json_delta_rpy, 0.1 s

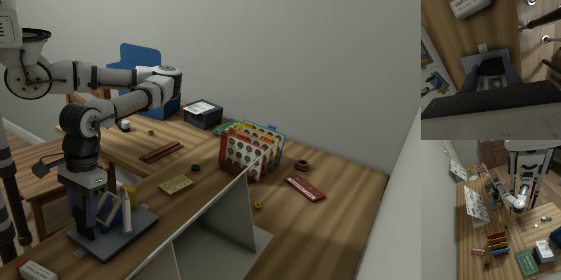R 307 -328 73, -10 -16 -98, -50 86 -9, 49. Base. Camera 271 -954 606, 42 77 -48, 89 -44 9

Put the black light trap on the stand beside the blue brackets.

{"arm": {"position": {"x": 1.0, "y": -2.3, "z": -1.6}, "rotation": {"roll": 1.8, "pitch": 1.0, "yaw": 0.1}, "grip": 0.36}}
